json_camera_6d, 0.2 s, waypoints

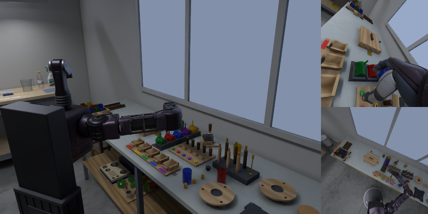R 36 142 1424, 2 95 31, -5 -31 95, 58, tips 12 4 105, 20 75 105, 5 75 106, -8 34 56, -18 33 50. Base. Camera 732, -2 -95 -31
{"arm": {"position": [0.036, 0.142, 1.424], "rotation": [-0.998, 0.035, -0.042, -0.051, -0.311, 0.949], "gripper": 0.058, "thumb": [0.012, 0.004, 0.105], "index": [0.020, 0.075, 0.105], "middle": [0.005, 0.075, 0.106], "ring": [-0.008, 0.034, 0.056], "little": [-0.018, 0.033, 0.050]}, "base": [0.000, 0.000, 0.000]}

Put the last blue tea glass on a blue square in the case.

{"arm": {"position": [0.036, 0.142, 1.425], "rotation": [-0.998, 0.036, -0.042, -0.051, -0.310, 0.949], "gripper": 0.058, "thumb": [0.012, 0.004, 0.105], "index": [0.020, 0.075, 0.105], "middle": [0.005, 0.075, 0.106], "ring": [-0.008, 0.034, 0.055], "little": [-0.018, 0.033, 0.050]}, "base": [-0.047, -0.031, -0.044]}
